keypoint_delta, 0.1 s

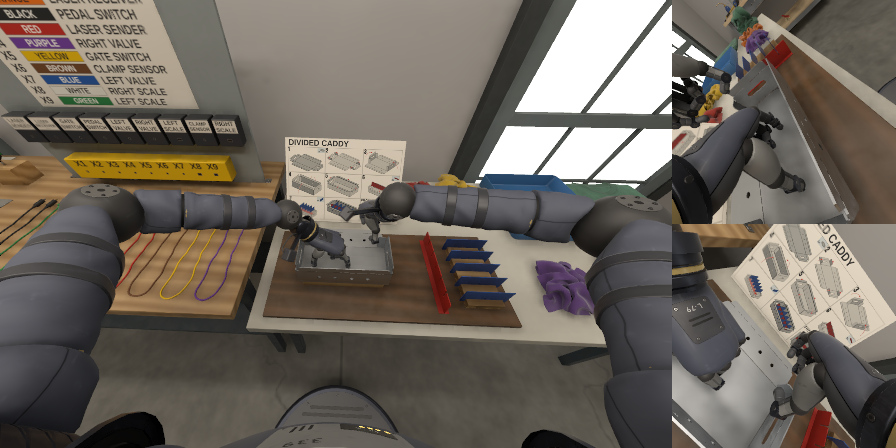R 91 496 427, 4 100 -4, -24 5 97, 33, tips 15 14 109, 15 80 110, 6 43 74, -10 41 66, -21 39 60. L -13 578 369, 1 100 1, -100 1 4, 60, tips 15 6 124, 15 -95 126, 6 -43 74, -10 -40 66, -22 -40 59. Base. Camera 1394, 0 73 68, 100 0 0

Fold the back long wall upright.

R501512552510487465507504462t500500500i500500500m500500500r500500499l500500500 L498521501501499498492501498t500498501i500499499m500500500r500500500l500500500 B500500500
